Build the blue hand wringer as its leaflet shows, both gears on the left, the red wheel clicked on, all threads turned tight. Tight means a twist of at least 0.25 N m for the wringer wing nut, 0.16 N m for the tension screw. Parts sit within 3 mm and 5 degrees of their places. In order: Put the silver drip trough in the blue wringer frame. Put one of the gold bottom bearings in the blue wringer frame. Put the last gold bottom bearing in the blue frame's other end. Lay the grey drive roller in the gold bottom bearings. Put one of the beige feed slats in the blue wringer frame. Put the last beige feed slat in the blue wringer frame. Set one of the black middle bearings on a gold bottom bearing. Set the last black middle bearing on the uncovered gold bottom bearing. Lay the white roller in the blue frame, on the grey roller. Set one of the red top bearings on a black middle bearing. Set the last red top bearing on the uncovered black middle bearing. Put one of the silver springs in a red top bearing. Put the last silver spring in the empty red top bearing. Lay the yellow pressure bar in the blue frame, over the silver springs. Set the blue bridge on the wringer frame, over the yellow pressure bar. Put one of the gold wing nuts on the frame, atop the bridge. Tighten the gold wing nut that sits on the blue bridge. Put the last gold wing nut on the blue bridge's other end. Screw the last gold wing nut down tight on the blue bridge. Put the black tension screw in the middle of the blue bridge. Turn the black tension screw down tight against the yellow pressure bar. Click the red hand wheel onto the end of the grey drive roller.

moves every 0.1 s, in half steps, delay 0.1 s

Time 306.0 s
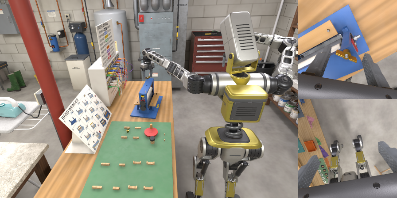C530 R645621563500600500600500491110e707577528 L492657607499600501568500573059e540616554

L500500500501418498500
L500500500500460500500
L500500500500490500500
hold
L500500500500500500463
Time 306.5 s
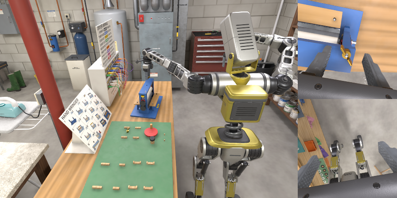C530 R645621563500600500600500491110e707577528 L493656607499600501527499596059e541616554

hold
hold
hold
L500500500500516500500
L500500500500540500500e494508499
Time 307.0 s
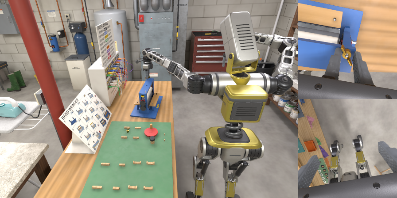C530 R645621563500600500600500491110e707577528 L492656607499600501527499596022e541616554

L499500502500556500500
L499500502499564502500
L499500502499566502500
L499500502500564500500
L499500502500564500500
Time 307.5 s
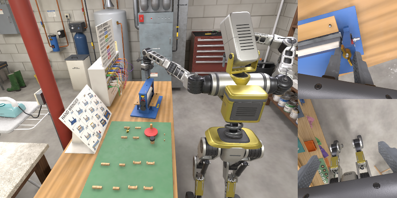C530 R645621563500600500600500491110e707577528 L493656607499600501569500572022e540617554

L499500502500564500500
L501500503500564500500
L501500503500564500500
L501500503499566502500
L500500500501566503500
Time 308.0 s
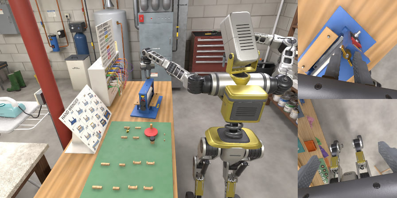C530 R645621563500600500600500491110e707577528 L492656607500600501598500522022e539617554

L502500501500564500500
L502500501500564500500
L502500501500564500500
L502500501500564500500
L502500501498564499500
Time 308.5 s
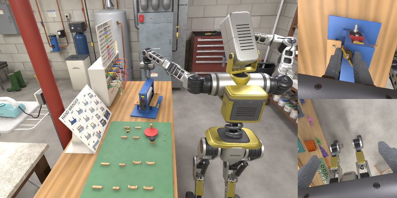C530 R645621563500600500600500491110e707577528 L492656607499600501591501458022e540618554

L502500501500562500500e492508498
L500500500500562500500
L500500500499564502500
L500500500499564502500
L500500500499562502500
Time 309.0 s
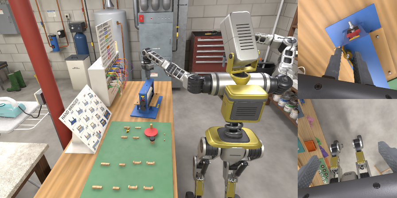C530 R645621563500600500600500491110e707577528 L492656607499600501551501414022e538619553

L500500500500564500500
L500500500500566500500
L500500500499560502500
L498500499499550502500
L497500501500534500500
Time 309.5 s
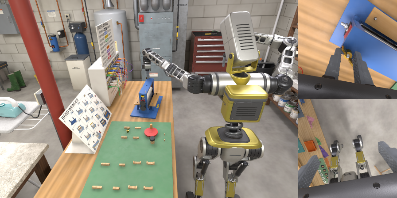C530 R645621563500600500600500491110e707577528 L493656607499600501501501400022e538620553

hold
hold
hold
L499500502500500500537
hold
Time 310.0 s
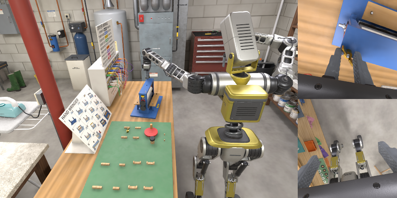C530 R645621563500600500600500491110e707577528 L493656607500600501486501401025e538620553

hold
L500500500
L500500500500476500500
L500500500500434500500
L500500500500404500500
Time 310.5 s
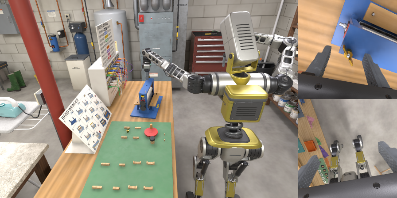C530 R645621563500600500600500491110e707577528 L492656607499600501508501400059e538619553

L500500500501396498500
L500500500503396499500
L500500500502394501500
L500500500500394500500
L500500500501396498500e498500499
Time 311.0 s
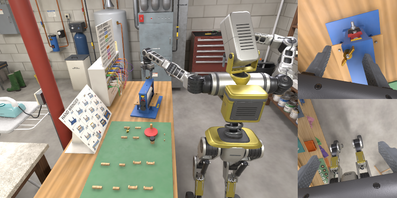C530 R645621563500600500600500491110e707577528 L492656607499600501587501451059e539618554

L500500500501396498500
L500500500501394498500
L500498500503394499500
L500500500501394498500
L500502500501396498500
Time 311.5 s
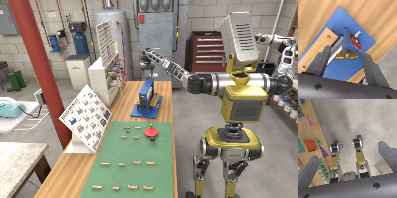C530 R645620563500600500600500491110e707578528 L493656607500600501589500545059e540617554

L500500500500396500500
L500500500500394500500
L500500500501394498500
L500500500501418498500
L500500500500460500500
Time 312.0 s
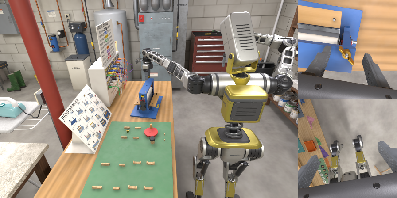C530 R645621563500600500600500491110e707578528 L492656607500600501518499598059e540616554

hold
hold
L500500500500502500463
hold
L500500500500500500500
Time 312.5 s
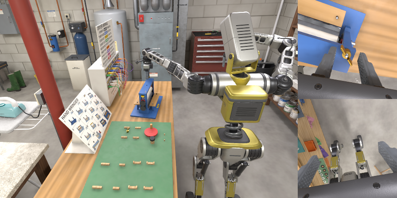C530 R645621563500600500600500491110e707578528 L492656607499600501514499599022e540616554

hold
L502500501500514500500
L502500501500540500500
L499500502499558502500
L499500502499564502497
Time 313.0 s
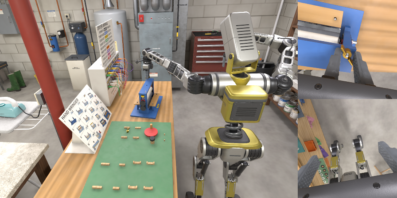C530 R645621562500600500600500491110e707578528 L493656607500600501532499595023e541616554

Re499500502 L499500502500564500500e496508498
L499500502500564500500
L499500502500564500500
L501500503502564501500
L499500502502564501500
